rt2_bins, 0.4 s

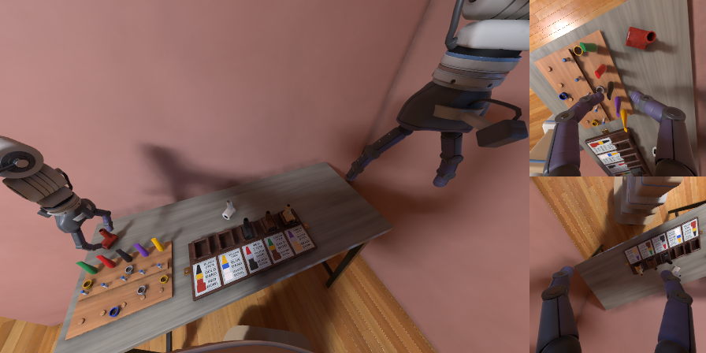R 344 -192 448, 0 0 -100, 0 100 0, 126, tips 0 -74 146, 0 74 147. L 323 538 146, 0 0 -100, 99 13 0, 39, tips 0 28 146, 0 -28 147. Base. Head 6 43. Camera 98 11 655, 73 7 -68, 10 -99 0

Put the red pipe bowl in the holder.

0 128 128 128 128 128 128 0 128 128 128 128 128 128 147 164 112 129 129 102 174 128 128 128 128 128 128 128 128 128 128 128
